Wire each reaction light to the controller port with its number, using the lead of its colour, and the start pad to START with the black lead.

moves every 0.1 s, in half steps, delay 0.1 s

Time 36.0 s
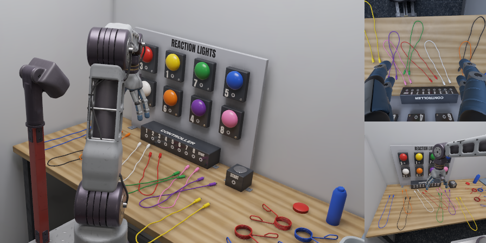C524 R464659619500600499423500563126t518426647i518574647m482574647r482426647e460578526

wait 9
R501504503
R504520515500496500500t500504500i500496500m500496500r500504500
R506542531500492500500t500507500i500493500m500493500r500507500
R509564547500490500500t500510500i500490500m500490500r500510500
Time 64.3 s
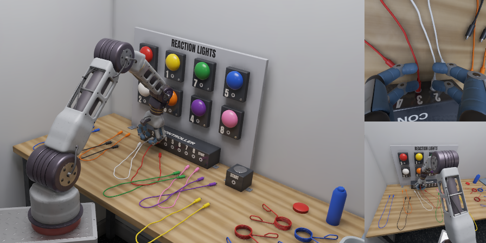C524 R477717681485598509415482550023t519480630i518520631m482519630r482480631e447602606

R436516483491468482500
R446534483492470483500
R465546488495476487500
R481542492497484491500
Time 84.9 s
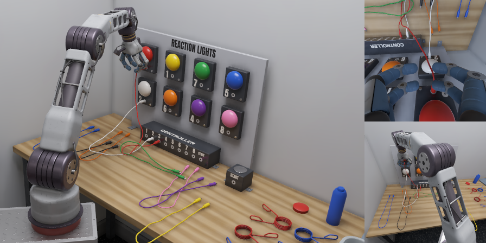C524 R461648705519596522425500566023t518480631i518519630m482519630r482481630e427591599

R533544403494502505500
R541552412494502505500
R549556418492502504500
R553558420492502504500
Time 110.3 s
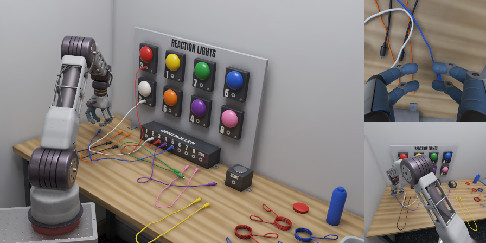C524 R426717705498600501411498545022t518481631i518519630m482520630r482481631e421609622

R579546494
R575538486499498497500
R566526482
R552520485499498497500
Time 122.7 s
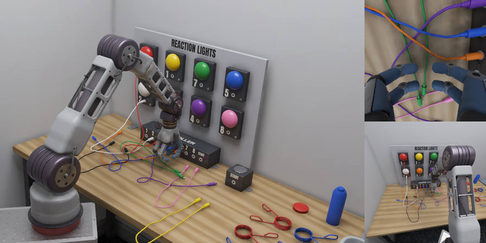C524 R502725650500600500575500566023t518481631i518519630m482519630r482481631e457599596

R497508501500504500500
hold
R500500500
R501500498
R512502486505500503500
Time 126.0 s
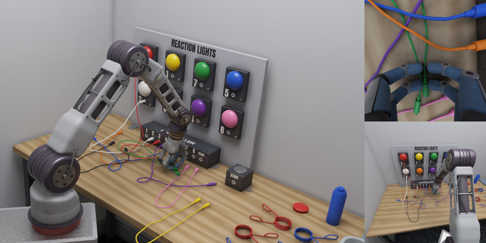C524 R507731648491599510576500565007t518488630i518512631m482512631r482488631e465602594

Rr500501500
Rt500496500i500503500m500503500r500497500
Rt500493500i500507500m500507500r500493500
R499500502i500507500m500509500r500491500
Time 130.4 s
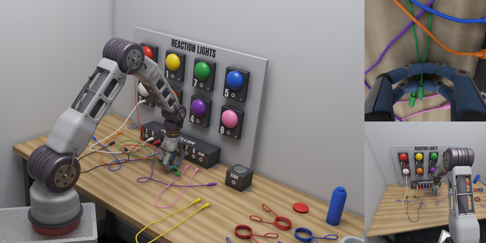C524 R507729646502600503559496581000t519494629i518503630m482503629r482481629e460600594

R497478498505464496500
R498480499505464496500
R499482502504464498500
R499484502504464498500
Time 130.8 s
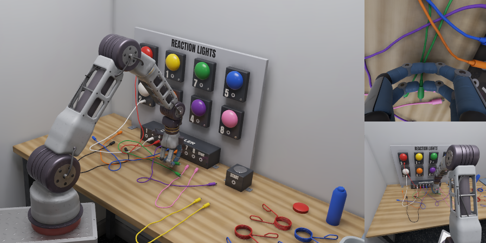C524 R506725646503600508536492593000t519494629i518503630m482503629r482481629e458597591

R499488502506462499500t499518485i500472474m500474477r500528482
R499490502506464499500t499514489i500477480m500478482r500524487
R501492503506464499500t500510492i500482485m500483487r500518491
R501492503506464499500t500506495i500488491m500488492r500513495
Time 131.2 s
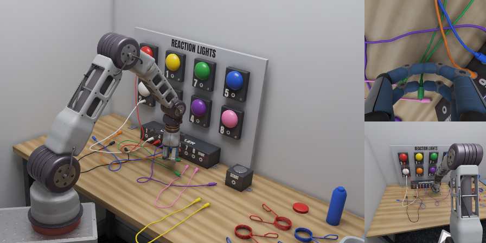C524 R506722647501599512510488599000t518493629i518503630m482503630r482481629e457596589

R502494504506464499500t500501497i500494495m500493496r500507498
R502496504506464499500t500498500i500500499m500498499r500501500
R501498506506462502500t500498500
R502498508506462502500i500500499
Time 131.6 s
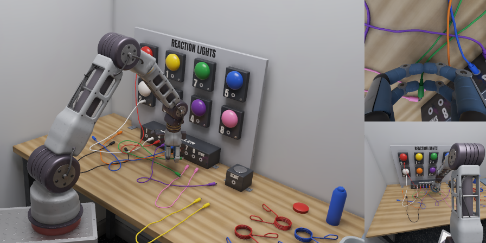C524 R506721648498599516483483597000t518490629i518504630m482504630r482480630e459596588

R504500508506464502500
R504500508504464501500t500505497i500493494m500491494r500510496
R504504508503464502500t500513491i500482484m500480484r500522487
R506508509505464503500t500514490i500480482m500478481r500524485
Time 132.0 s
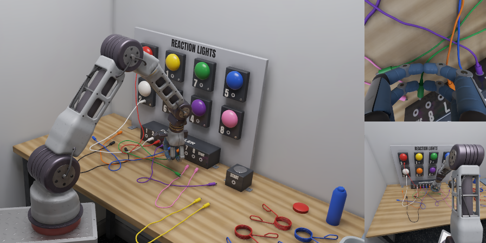C524 R507721649493598518461480590000t518491628i518503629m482504630r482481630e460597589

R509510508505464503500t500509494i500485489m500483487r500518490
R510510510505462503500t500505497i500491494m500488492r500512495
R510514510505462503500t500501499i500497498m500494496r500506498
R510516510505464503500t500498501i500501501m500498499r500502500
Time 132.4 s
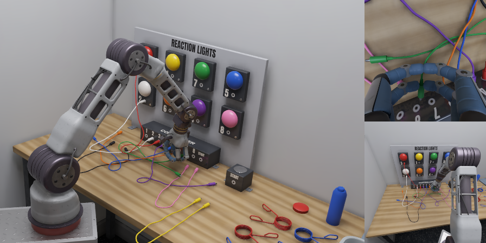C524 R509724652484597519437475573000t518491628i518503629m482504630r482481630e466601591

R510516507503470502500
R510512507503478502500i500501500
R505506503502486501500t500504497i500494495m500491494r500509495
R503502502t500512491i500482485m500480484r500521487
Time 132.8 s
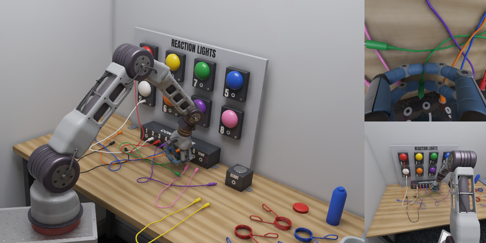C524 R510726653479596518425473561000t518490629i518504629m482504630r482481630e469605593

Rt500518484i500475474m500471472r500531477
Rt500513490i500480482m500475478r500526483
Rt500509494i500485488m500480484r500520488
Rt500504497i500491493m500485489r500515493
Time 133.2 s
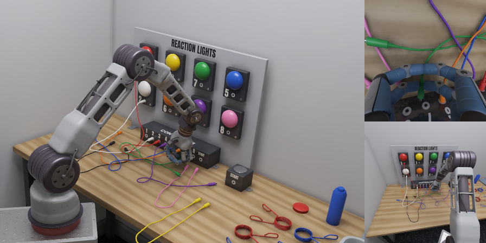C524 R511726653479596518425473560000t518492627i518503627m482503630r482482629e470605594

Rt501500500i500496498m500491494r500509497
R502502508500496500500t500496502i500503502m500497498r500502500
R504504519500488500500t500496502i500504502m500498498r500501499
R508506527499486502500t500497501r500501499
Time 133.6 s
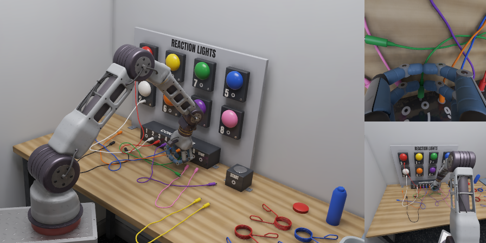C524 R511727654479596517424473559000t518489628i518504628m482504631r482481630e470606594

R512504525500490500500t500505497i500493495m500490493r500510495
R512502521t500515490i500480484m500479483r500523486
R511500515t500521485i500473475m500471472r500531477
R511500515t500516489i500478481m500474476r500528481
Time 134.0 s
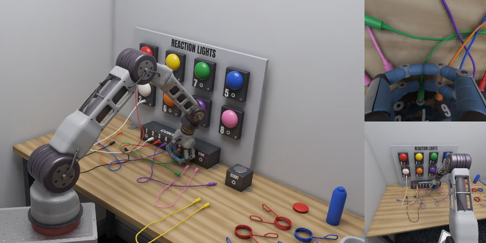C524 R513727659477596515421472554000t519492626i518503626m482504630r482481629e472610598

R515498517t500511493i500482486m500478482r500524486
R517498521t500507496i500487491m500483487r500518491
R521498526t500503498i500492495m500488491r500512494
R522498528t500499501i500498500m500494496r500506498
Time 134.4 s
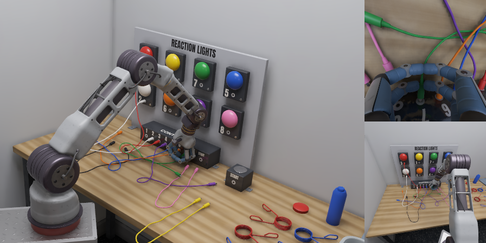C524 R513727659476596516420472553000t519492627i518503627m482503630r482481630e473611598

Rt500496502i500503502m500498498r500501499
R499502504
R488502489r500503499
R486502488t500506497i500492495m500491494r500512495
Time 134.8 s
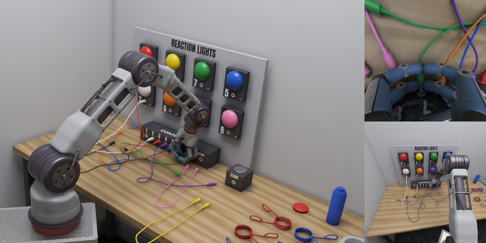C524 R516727662478596517421472554001t519488629i518505629m482503629r482479630e473612599

Rt500515490i500480484m500480484r500524486
Rt500520484i500473474m500472473r500533476
Rt500515488i500478480m500475477r500530480
Rt499511492i500482486m500479483r500526485
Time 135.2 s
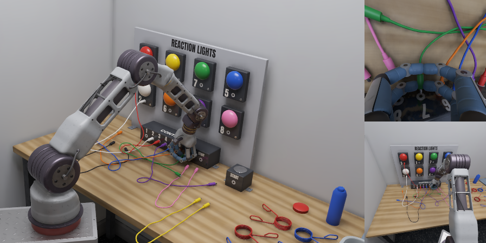C524 R514727660478596516421472554000t519492627i518502627m482503629r482479630e472611598

Rt499508495i500487491m500484488r500521490
Rt499504498i500493495m500489493r500515494
Rt500499500i500499499m500495497r500508497
Rt500496502i500503502m500499500r500503499
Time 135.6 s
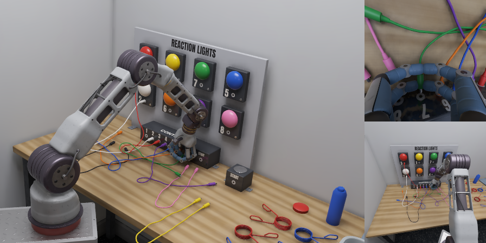C524 R514727660478596516421472554000t518491628i518503627m482503630r482479630e472611598

R498502499i500503502m500499499
R495502494496502499500t500499500i500501500m500498498r500505498
R491500489491506496500t500510494i500487490m500486489r500518491
R485500483483512493500t500518487i500476479m500476479r500529481
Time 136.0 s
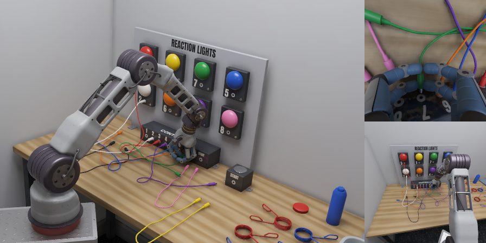C524 R513727659479597514422475557000t518490628i518503627m482503630r482480630e471610598

R481500478478516492500t500518486i500476477m500472474r500532477
R484502477476518493500t500513491i500480484m500476480r500527483
R489504478475518495500t501509494i500485488m500480485r500522487
R491510484475516495500t501505497i500490494m500485490r500517492
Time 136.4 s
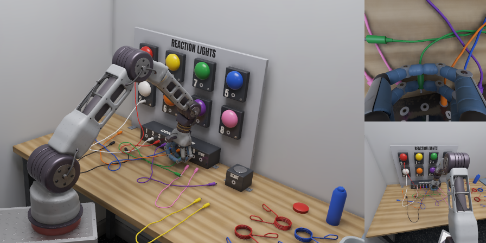C524 R510728654484599500429489569000t518492627i518503627m482503630r482480630e468608600

R496512488476514496500t500501499i500496497m500491494r500511495
R498516492482512498500t500497502i500502501m500497498r500504498
R499520494t500496502i500504502m500498499r500503499
R499516497496502499500t500500501i500500501m500497498r500504498
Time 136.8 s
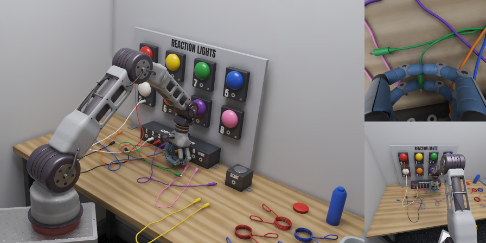C524 R510731652486598489434499575000t518489629i518504628m482504630r482480630e468611603

Rt500510494i500486491m500484488r500517491
Rt500519487i500475479m500475477r500528481
R498502499t500520485i500474476m500471472r500531477
Rt500519487i500473477m500471473
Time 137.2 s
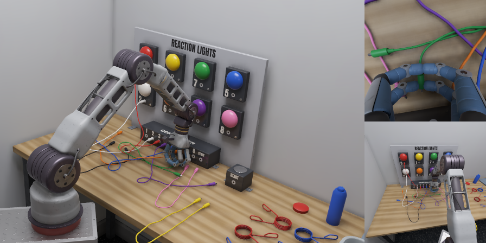C524 R510731651486598488435500576000t518493627i518503628m482504630r482481630e468612604

Rt500515490i500478482m500476479r500528482
Rt500502497i500494494m500492492r500517492
Rt500490502i500513502m500510500r500504500
Rt500487503i500517503m500515501r500500501
Rt500490503m500515501
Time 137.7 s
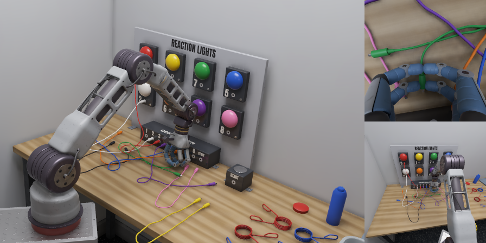C524 R510731651486598488435500576010t518485630i518511629m482510629r482483630e468612604

Rm500514501r500497501
Ri500503500m500512501
Rm500511502
Rt500501500
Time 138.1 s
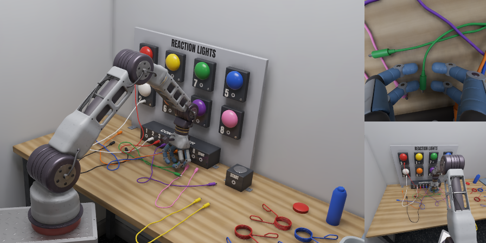C524 R510732651486598488435500576023t518480631i518519631m482518629r482481631e469612604

Rm500509502
R494500498503498495500
R488498492510498490500
R484498484513498485500m500507502
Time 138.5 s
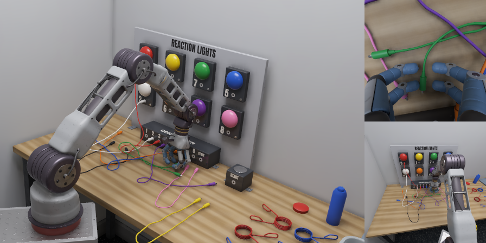C524 R509732650489599491435500576022t518481631i518519630m482522630r482481631e467609602

R484502481514498483500m500504502
R489506485511498484500m500501501
R496508495508500488500m500499501
R500508500505500493500m500496500
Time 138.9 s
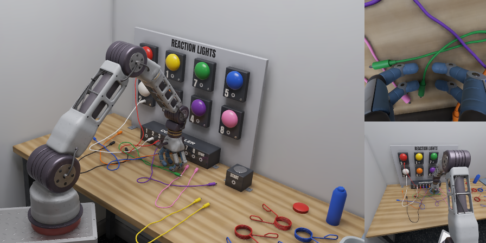C524 R507733648499600499435500576022t518481631i518519630m482525632r482481631e463604598

R500508500m500495500
Rm500494499
R501506498t500499500m500498500
Rt500501499i500496499m500497498r500504498
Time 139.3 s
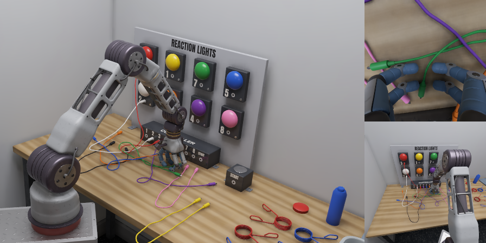C524 R507733648501600500435500576022t518482630i518519630m482520630r482481631e462603598

Rt500504498i500493497m500494497r500508497
Rt500505498i500491497m500493497r500509496
Ri500495498r500506498
Rt500496503i500505503m500503503r500494503
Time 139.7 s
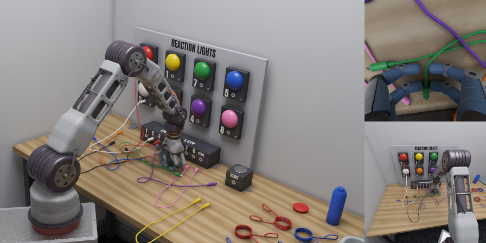C524 R507734647500600500435500576010t518486628i518512627m482515628r482488627e463604598

Rt500494503i500507503m500505503r500491503
Rt500493503i500507503m500505503r500492503
Rt500494502i500505502m500505502r500494502
Rt500496503i500504502m500504502
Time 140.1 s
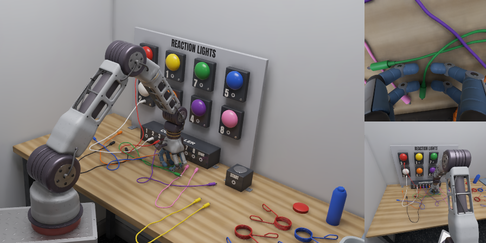C524 R507733648500600500435500576021t518481630i518518630m482518630r482481630e463604598

hold
Ri500503501
Ri500503501r500499501
hold
